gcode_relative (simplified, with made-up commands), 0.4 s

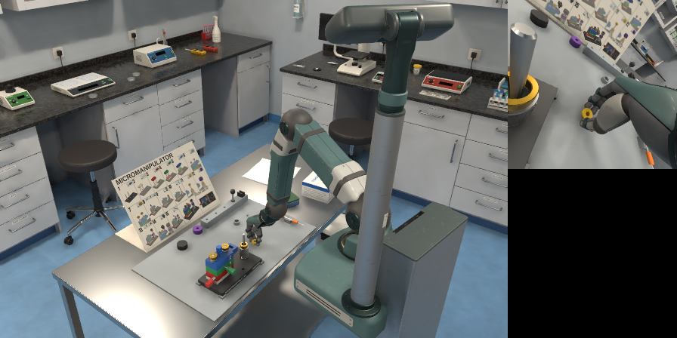R 571 -70 25, 0 0 -100, 99 -16 0, 18, tips 15 29 125, 24 63 126, 7 61 126. Base. Camera -471 875 1125, 65 -58 -49, -67 -74 0

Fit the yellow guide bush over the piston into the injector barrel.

G91 G1 X-4.6 Y8.5 Z30.3 A0.0 B0.0 C0.8 S2.1
M100 (thumb) 0.1 4.1 -1.6
M100 (index) -0.3 -3.1 -0.9
M100 (middle) -0.4 -2.0 -1.5
